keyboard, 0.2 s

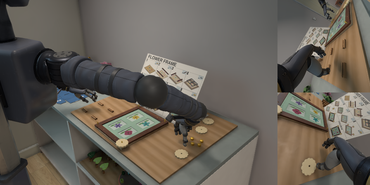R 159 683 912, -1 100 1, -20 -1 98, 67, tips 15 6 124, 24 88 125, 6 88 126, -10 41 66, -21 39 60. L -309 671 1285, 50 82 28, -84 38 39, 48, tips 15 -15 124, 23 -78 125, 6 -79 125, -10 -40 66, -21 -39 60. Base. Camera 748, -2 44 90, 100 5 0

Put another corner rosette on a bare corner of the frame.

R> d32 f3 w16 e4 x1
